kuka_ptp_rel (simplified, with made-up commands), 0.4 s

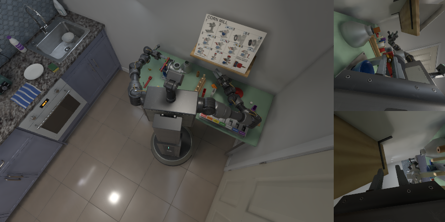R joints -13 69 -14 126 17 17 -23, 474 -315 235, 70 67 25, 9 26 -96, 34. L joints 68 24 -96 40 52 93 -1, 608 135 170, -33 -94 1, -44 16 88, 16. Torso joints 747. Base. Camera -454 -101 1489, 37 10 -92, 16 -99 -5

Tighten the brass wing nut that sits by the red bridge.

L: PTP_REL {A1 0.01, A2 -0.01, A3 0.22, A4 0.02, A5 -0.01, A6 0.14, A7 -0.17}
L: GRIP(50.7)
